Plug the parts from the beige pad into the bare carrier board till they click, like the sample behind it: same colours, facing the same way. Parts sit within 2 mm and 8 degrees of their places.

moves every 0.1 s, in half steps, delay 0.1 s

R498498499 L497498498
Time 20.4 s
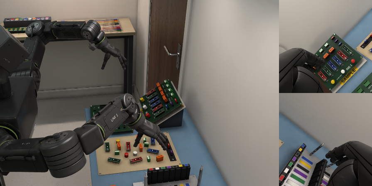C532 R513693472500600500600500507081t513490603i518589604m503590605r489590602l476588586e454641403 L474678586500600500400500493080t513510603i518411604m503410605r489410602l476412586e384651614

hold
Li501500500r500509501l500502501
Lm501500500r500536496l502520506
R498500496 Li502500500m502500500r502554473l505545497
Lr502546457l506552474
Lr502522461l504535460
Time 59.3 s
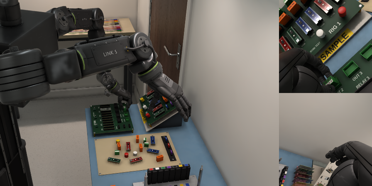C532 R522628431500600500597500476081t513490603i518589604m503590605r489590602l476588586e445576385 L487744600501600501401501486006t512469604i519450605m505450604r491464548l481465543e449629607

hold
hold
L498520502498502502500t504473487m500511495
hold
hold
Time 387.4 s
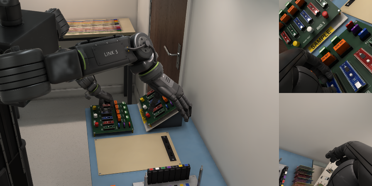C532 R522628432500600500597500476081t513490603i518589604m503590605r489590602l476588586e445576385 L464741589500600500402500481006t513468603i519450605m505449604r492466555l482467549e390645597

L498516500t499508502i501497501r500500501
L496518502t499508502i501496501
L496522504t500508501
L496524504t500509502i501494502m500498502
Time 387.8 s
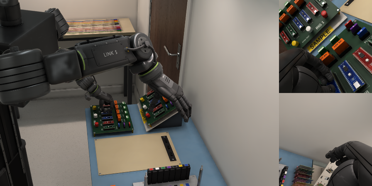C532 R522628431500600500597500476081t513490603i518589604m503590605r489590602l476588586e445576385 L465742588501600500402501482006t513469603i519451604m505449604r492466556l482467550e390646597

Lt500509502i501493502m500497502
Lt499509502i501493502m500497502
L496506502i501493502
L496496500t500510502i501492502m500497502
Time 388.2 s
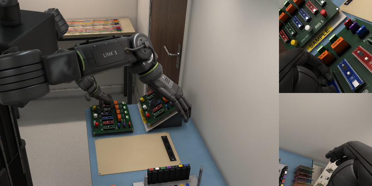C532 R522628431500600500597500476081t513490603i518589604m503590605r489590602l476588586e445576385 L465743589501600500402501482008t513471603i519451605m505449605r492466556l482467550e390646597

L498494500m500497502
Lt500509502i501493501
Lm500498501
Lt499506501i500501500
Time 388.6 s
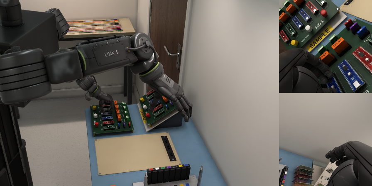C532 R522628432500600500597500476081t513490603i518589604m503590605r489590602l476588586e445576385 L465742589500600500402500481018t513476605i520443606m505447606r492466556l482467550e390646597

Lt499505501i500504499
Lt499504501i499505499m500501499
L494486500500498500500t499510500i499498499m500496498
L494462500500494500500t500515500i500493500m500493499
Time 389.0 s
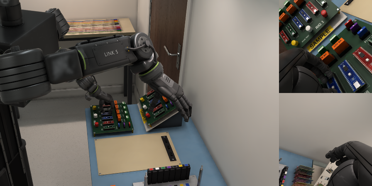C532 R522628432500600500597500476081t513490603i518589604m503590605r489590602l476588586e444576385 L465742589500600500402500481016t513476605i520447605m505446606r492466556l482467550e390645597

L492430496500476500500t500515499i500493500e475462509
L489404489500446500500t500504499e453472487
L475396473500418500500t500496499e427502450
L454406453500398500500t500493500e407538405
